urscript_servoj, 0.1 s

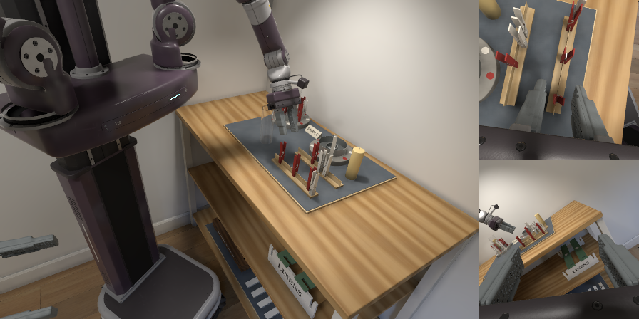R joints 79 56 44 75 -132 -89 -154, 258 -346 1019, 60 79 -7, 72 -58 -38, 94. L joints 47 -5 97 61 -125 -33 -126, 352 353 973, 40 -24 -89, -50 -86 0, 33. Torso joints 854. Base. Camera 625 -408 1408, -42 70 -57, 85 52 2
servoj([1.3844, 0.9836, 0.7710, 1.3030, -2.3062, -1.5577, -2.6907]) # right
rq_move(0) # right
servoj([0.8207, -0.0886, 1.6873, 1.0730, -2.1735, -0.5830, -2.2036]) # left
rq_move(165) # left
set_torso([0.854])
set_base([0.000, 0.000, 0.0000])

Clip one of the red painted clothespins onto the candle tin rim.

servoj([0.8246, -0.0308, 1.6800, 1.0643, -2.1546, -0.5780, -2.2751]) # left
set_base([0.000, 0.000, 0.0001])
